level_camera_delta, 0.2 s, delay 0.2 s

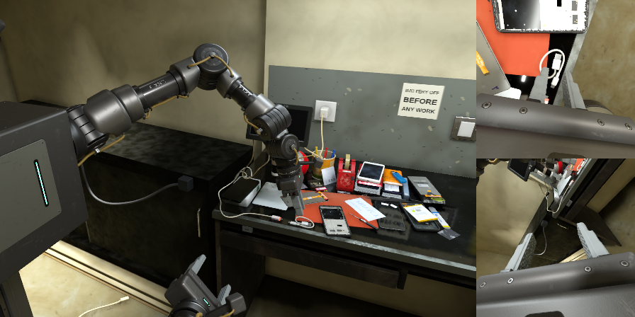R -50 512 552, 19 21 96, 63 72 -28, 68. L 187 595 927, 30 95 -9, -28 0 -96, 24. Camera 1400, 0 42 91, 100 0 0

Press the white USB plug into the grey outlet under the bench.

R500500500500500500500 L506514499506500521497
